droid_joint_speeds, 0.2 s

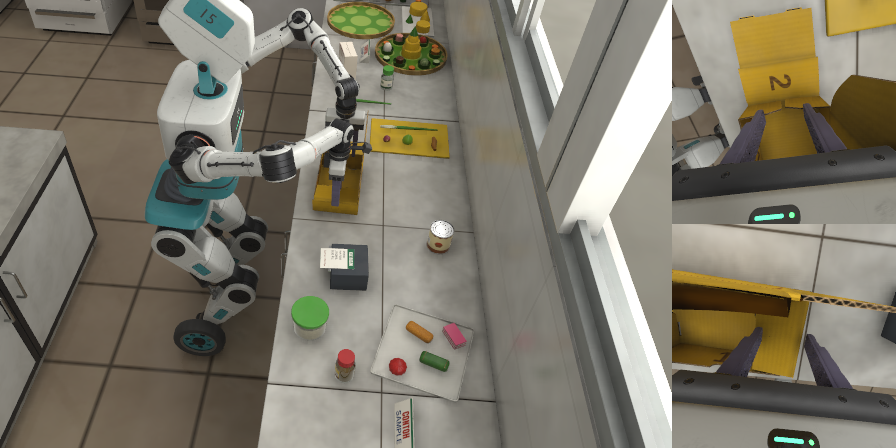R joints 115 23 -116 94 -67 74 -115, 468 -98 81, 0 0 -100, -5 -100 -1, 69. L joints 117 25 -120 94 114 -72 145, 479 122 79, 1 0 -100, 100 -5 1, 62. Torso joints 271. Base. Camera 478 -1504 1434, 0 69 -73, 100 6 5

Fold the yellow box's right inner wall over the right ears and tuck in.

[-0.05, -0.08, 0.01, -0.05, -0.01, -0.03, 0.04, 0.61, 0.00, 0.00, 0.00, 0.00, 0.00, 0.00, 0.00, 0.51, -0.001, 0.000, 0.000, 0.00]
